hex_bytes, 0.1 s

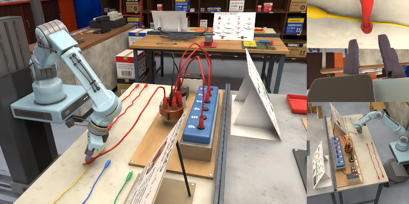R -250 534 728, -44 89 -13, 27 -1 -96, 29. Base. Camera 575, -1 43 90, 100 3 0

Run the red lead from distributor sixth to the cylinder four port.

83981582D807801814ADC800800800
